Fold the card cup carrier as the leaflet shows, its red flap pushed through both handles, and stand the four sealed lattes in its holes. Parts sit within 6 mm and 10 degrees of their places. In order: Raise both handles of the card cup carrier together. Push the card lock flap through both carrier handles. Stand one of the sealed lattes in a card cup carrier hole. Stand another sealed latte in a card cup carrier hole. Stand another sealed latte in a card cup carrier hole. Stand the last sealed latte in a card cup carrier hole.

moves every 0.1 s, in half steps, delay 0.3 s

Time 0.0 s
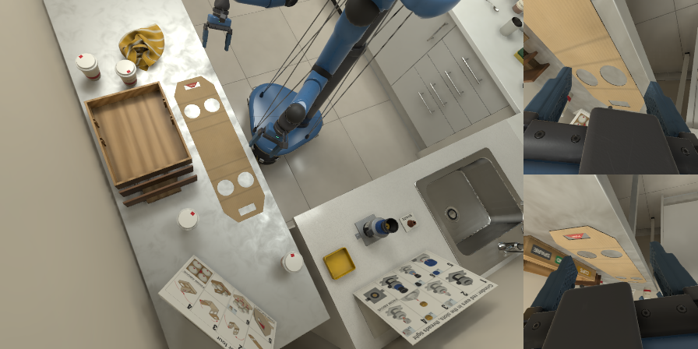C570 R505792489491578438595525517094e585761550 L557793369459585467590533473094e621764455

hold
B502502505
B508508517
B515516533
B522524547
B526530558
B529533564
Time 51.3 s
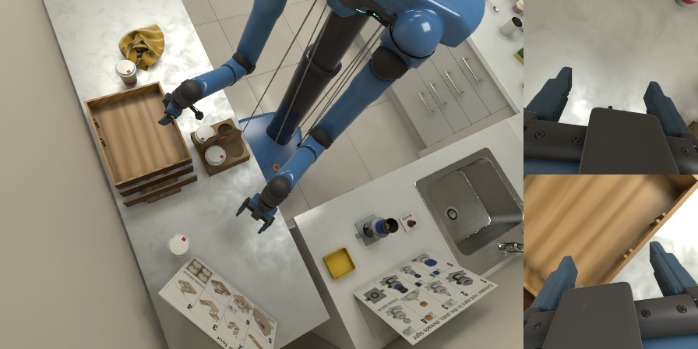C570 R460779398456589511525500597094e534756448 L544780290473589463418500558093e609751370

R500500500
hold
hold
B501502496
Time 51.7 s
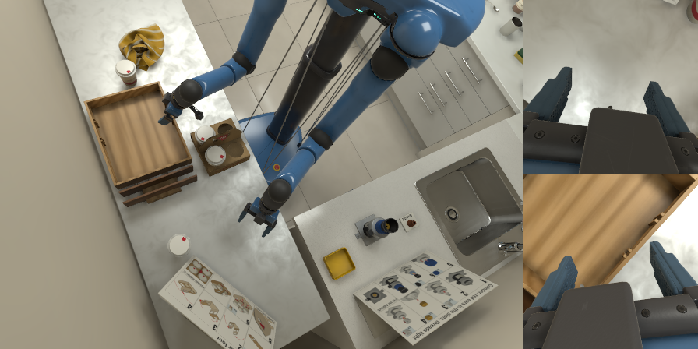C570 R460779398456589512525500597094e533756448 L546779287476589461414500551093e608751369

B502505485
B504511470
B507516456
B509520444
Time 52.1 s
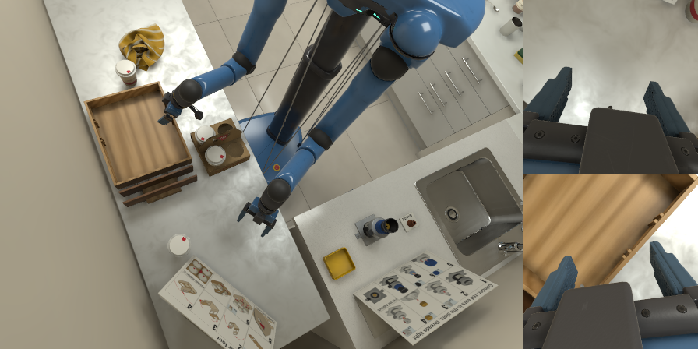C570 R460779399456589512526500596094e534756448 L545779287476589461415500552093e608751368

B510522436
B511524433
B511523433
B510521437
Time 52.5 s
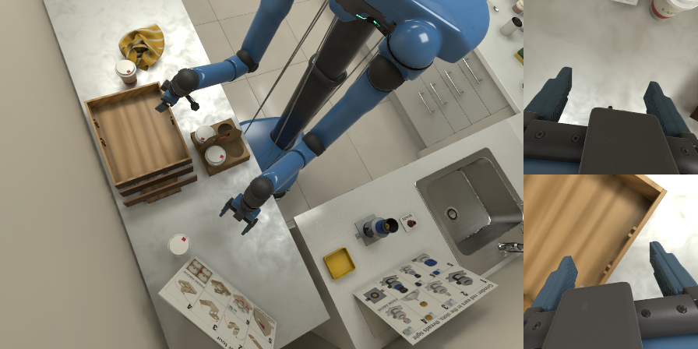C570 R458779413459589518540500592094e537756451 L525779290471589465423500564093e601751362

B509518446
B507515457
B504510472
B501504488
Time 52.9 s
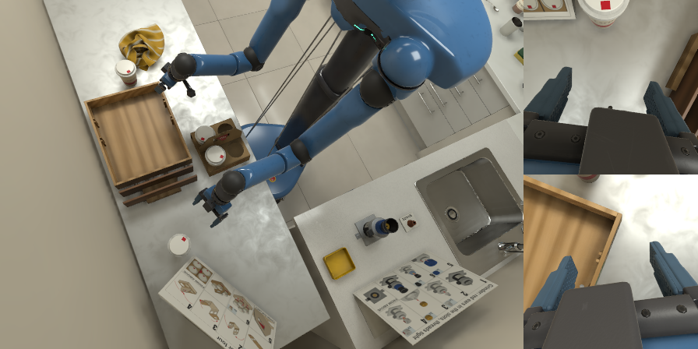C570 R458779433463589526558500582094e543756454 L499780299464589472438500578093e588751355

hold
hold
hold
hold
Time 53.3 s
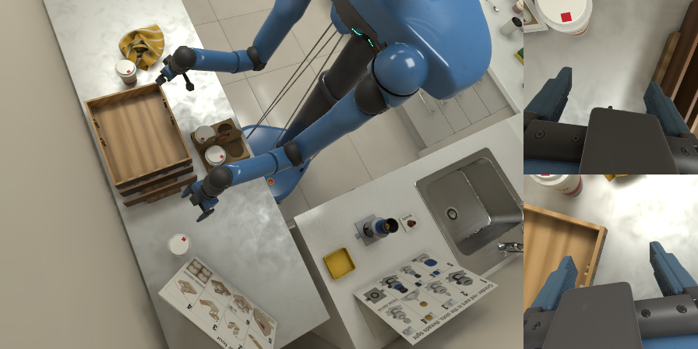C570 R458779440465589529563500578094e546756455 L491780303463589475443500582093e581751352

hold
R476502501500504500500 L495502479500490500500
R448504508500510500500 L490500460500480500500
R421502510498514499500 L484498442500474500500
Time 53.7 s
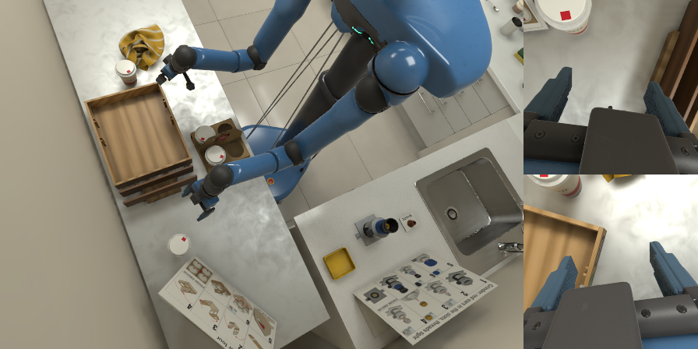C570 R459779440465589528563500578094e546756455 L491779304462589474443500582093e581751352

R405502513499516497500 L480500430500468500500
R398502514499518497500 L480502424500464500500
R399502513498520499500 L481506426500464500500
R401510511497520501500 L486516437500464500500
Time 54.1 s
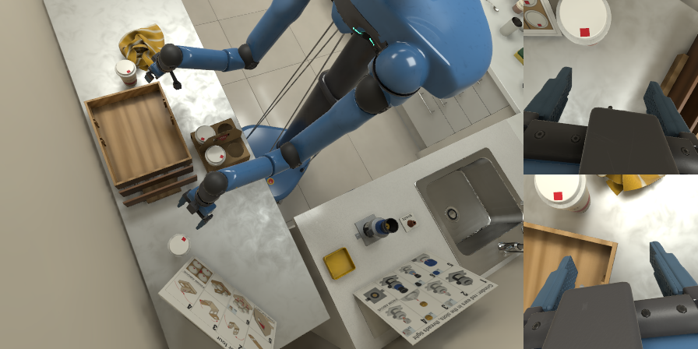C570 R446779442468590531569500572094e537753453 L488779294467589469431500572093e577748349

R410520512497518501500 L490526447498466499500
R436530510498514499500 L494530466498472499500
R464532505500510500500 L496528481499480502500
R484522502 L500518494499490502500
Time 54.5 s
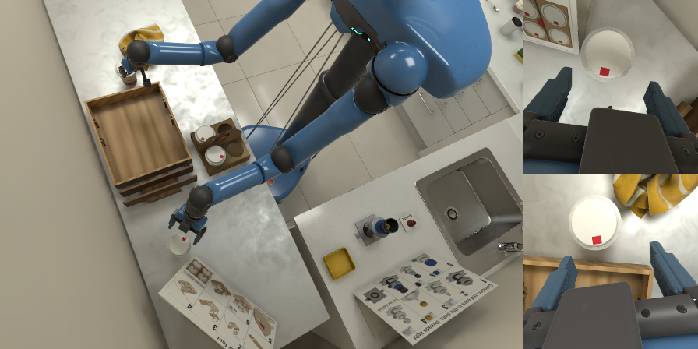C570 R423782445474590534579500561094e516740449 L484783278477589461413500550093e568740341

hold
hold
hold
hold
